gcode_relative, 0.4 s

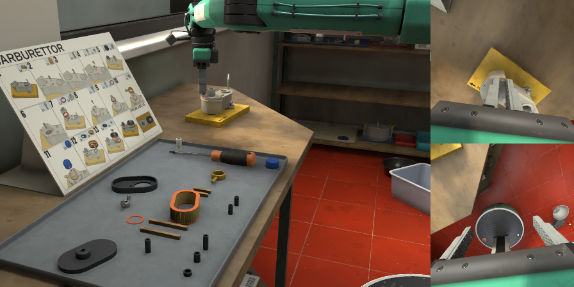R 487 -118 259, 0 0 -100, 0 -100 0, 110. L 755 144 96, 0 0 -100, 57 -82 0, 13. Base. Camera -62 1171 404, 56 -75 -34, -80 -60 1

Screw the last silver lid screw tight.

T2 G91 G1 X0.2 Y0.4 Z-4.8 A-0.2 B-0.1 C8.2 S12.7
